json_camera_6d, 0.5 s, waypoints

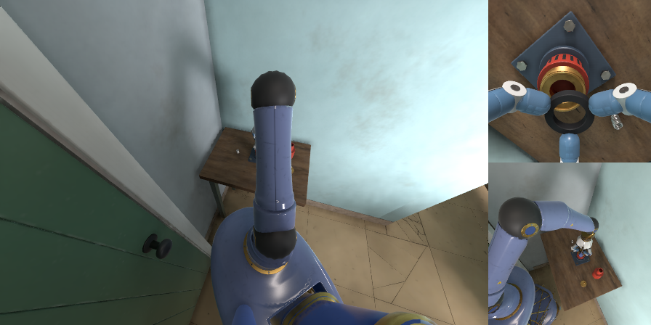R 83 -95 867, -1 59 81, -100 7 -6, 36, tips 0 -26 132, 22 13 132, -23 13 132. Base. Camera 1546, 0 -59 -81
{"arm": {"position": [0.083, -0.095, 0.867], "rotation": [0.088, 0.805, -0.587, -0.996, 0.067, -0.057], "gripper": 0.036, "thumb": [0.000, -0.026, 0.132], "index": [0.022, 0.013, 0.132], "middle": [-0.023, 0.013, 0.132]}, "base": [0.000, 0.000, 0.000]}

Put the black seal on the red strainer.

{"arm": {"position": [0.088, -0.094, 0.871], "rotation": [0.087, 0.806, -0.586, -0.996, 0.068, -0.054], "gripper": 0.021, "thumb": [0.000, -0.023, 0.131], "index": [0.018, 0.012, 0.130], "middle": [-0.018, 0.011, 0.130]}, "base": [0.000, 0.000, 0.000]}
